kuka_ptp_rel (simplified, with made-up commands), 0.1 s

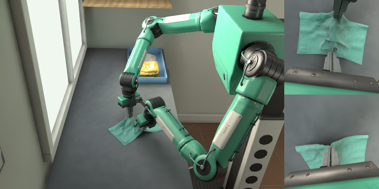R joints 72 30 -107 93 -104 63 -54, 534 -112 834, -5 6 -100, -85 -52 1, 2. L joints 24 22 -59 107 31 -76 3, 467 -7 833, 21 -34 -92, -85 -52 0, 2. Torso joints 756. Base. Camera 542 1114 1782, -5 -83 -55, -100 3 3

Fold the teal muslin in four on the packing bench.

R: PTP_REL {A1 0.57, A2 1.06, A3 0.95, A4 0.92, A5 1.74, A6 0.30, A7 -0.89}
R: GRIP(0.0)
L: PTP_REL {A1 1.74, A2 -1.04, A3 0.04, A4 0.21, A5 1.40, A6 -4.44, A7 0.68}
L: GRIP(0.0)
